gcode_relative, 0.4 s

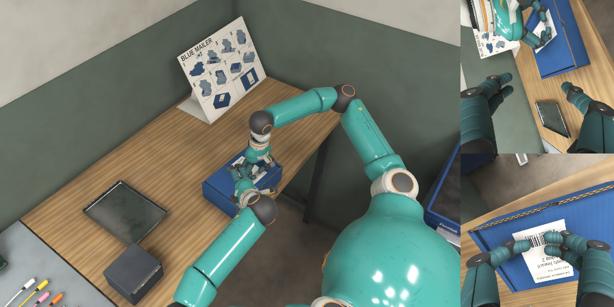R 501 -146 74, 2 0 -100, 38 93 1, 18, tips 0 -18 129, 12 17 130, -12 17 130. L 478 17 196, 64 -51 -58, -41 40 -82, 79, tips 0 49 145, 12 -48 147, -12 -48 147. Base. Camera 94 609 1053, 39 -58 -72, -83 -56 0

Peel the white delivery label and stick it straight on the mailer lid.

T1 G91 G1 X11.4 Y12.6 Z0.3 A0.0 B0.0 C0.0 S23.6
T1 M100 (index) 0.0 1.4 0.1
T1 M100 (middle) 0.0 1.4 0.5
T2 G91 G1 X0.0 Y0.0 Z0.0 A0.0 B0.0 C0.0 S79.6
